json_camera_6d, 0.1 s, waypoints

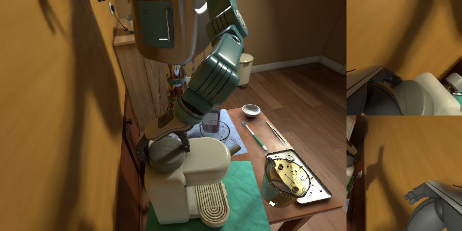R -180 -388 570, 9 75 65, -58 57 -58, 96, tips 15 -12 123, 21 106 124, 4 106 125. L -18 91 450, 9 75 65, 99 -14 2, 87, tips 18 5 124, 21 -99 126, 4 -97 125. Camera 632, -9 -75 -65
{"right": {"position": [-0.180, -0.388, 0.570], "rotation": [0.809, 0.323, -0.491, -0.580, 0.574, -0.578], "gripper": 0.096, "thumb": [0.015, -0.012, 0.123], "index": [0.021, 0.106, 0.124], "middle": [0.004, 0.106, 0.125]}, "left": {"position": [-0.018, 0.091, 0.450], "rotation": [-0.102, -0.644, 0.758, 0.991, -0.136, 0.017], "gripper": 0.087, "thumb": [0.018, 0.005, 0.124], "index": [0.021, -0.099, 0.126], "middle": [0.004, -0.097, 0.125]}}

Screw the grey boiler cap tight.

{"right": {"position": [-0.180, -0.388, 0.570], "rotation": [0.809, 0.323, -0.491, -0.580, 0.574, -0.578], "gripper": 0.096, "thumb": [0.015, -0.012, 0.123], "index": [0.021, 0.106, 0.124], "middle": [0.004, 0.106, 0.125]}, "left": {"position": [-0.018, 0.092, 0.452], "rotation": [-0.085, -0.649, 0.756, 0.992, -0.127, 0.003], "gripper": 0.087, "thumb": [0.017, 0.003, 0.124], "index": [0.021, -0.099, 0.126], "middle": [0.003, -0.099, 0.125]}}
